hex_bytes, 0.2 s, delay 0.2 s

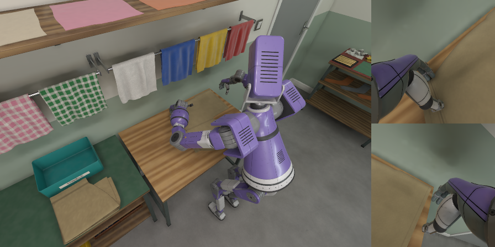R 331 934 1179, 0 100 -1, -48 1 88, 60, tips 15 9 125, 21 84 125, 4 84 125, -12 85 122. L -51 1031 989, 0 100 0, 51 0 -86, 60, tips 15 -9 124, 21 -84 126, 4 -84 125, -12 -85 122. Base. Camera 1052, 2 75 66, 100 -2 0

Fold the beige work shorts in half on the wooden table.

80E8058028008008005E78008008008008008008008008008008008008008008008008008005F3800800800800800800800800800800800800800800800
